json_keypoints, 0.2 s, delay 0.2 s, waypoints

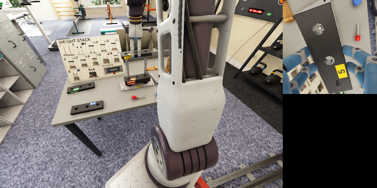R 773 -234 1048, 2 0 -100, -76 65 -1, 54, tips 18 -41 146, 18 29 146, -18 39 147, -18 -31 146. Base. Head -41 46. Camera 292 138 1328, 53 -45 -72, -65 -76 0
{"arm": {"points": [771.1, -233.8, 1168.2, 801.1, -257.8, 1048.8, 745.1, -210.1, 1047.8], "thumb": [17.8, -40.7, 145.9], "index": [18.4, 28.8, 146.1], "middle": [-18.4, 39.1, 146.6], "ring": [-18.4, -30.6, 146.2]}, "base": [0.0, 0.0, 0.000], "head": [-0.707, 0.804]}

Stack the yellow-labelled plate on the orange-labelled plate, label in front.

{"arm": {"points": [774.7, -234.0, 1148.3, 795.2, -253.5, 1028.0, 751.1, -214.4, 1028.6], "thumb": [17.9, -11.6, 138.5], "index": [18.4, -15.2, 124.1], "middle": [-18.4, -5.5, 130.6], "ring": [-18.4, 14.3, 124.2]}}
